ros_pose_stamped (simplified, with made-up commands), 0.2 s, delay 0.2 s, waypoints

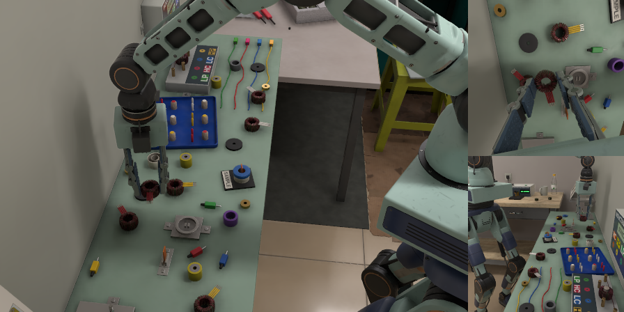R 541 277 100, -1 0 -100, -72 -69 1, 39. Camera -100 834 933, 45 -59 -67, -79 -61 1
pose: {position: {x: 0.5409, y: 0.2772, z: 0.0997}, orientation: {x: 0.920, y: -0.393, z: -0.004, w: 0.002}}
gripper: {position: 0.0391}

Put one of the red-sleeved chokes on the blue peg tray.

pose: {position: {x: 0.5707, y: 0.1725, z: 0.0999}, orientation: {x: 0.747, y: -0.665, z: 0.001, w: 0.004}}
gripper: {position: 0.0011}
